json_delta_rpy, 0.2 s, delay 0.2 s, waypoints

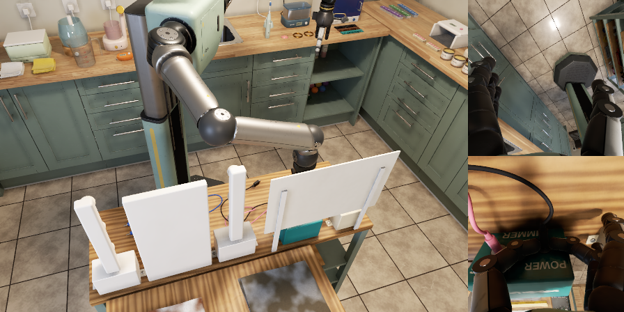R 589 -370 38, 13 -18 -97, 82 57 1, 9, tips 0 -16 129, 23 80 145, 0 11 131, -23 75 146. L 502 418 275, 0 0 -100, 0 -100 0, 126, tips 0 76 145, 23 -74 147, 0 -74 147, -23 -74 147. Base. Camera 572 -1123 994, -21 69 -70, 95 30 1

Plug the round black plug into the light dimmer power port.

{"right": {"position": {"x": -11.8, "y": 16.3, "z": 9.6}, "rotation": {"roll": -1.5, "pitch": -1.3, "yaw": 5.6}, "grip": 0.18, "thumb": {"thumb_x": 0.0, "thumb_y": -4.9, "thumb_z": 0.0}, "index": {"index_x": 0.0, "index_y": 21.2, "index_z": -13.6}, "middle": {"middle_x": 0.0, "middle_y": 8.2, "middle_z": -0.4}, "ring": {"ring_x": 0.0, "ring_y": 20.4, "ring_z": -10.8}}, "left": {"position": {"x": -0.6, "y": 0.4, "z": 0.2}, "rotation": {"roll": 0.0, "pitch": -0.1, "yaw": 0.0}}, "base": {"forward": 0.0, "left": -0.2, "turn_left": 0.0}}
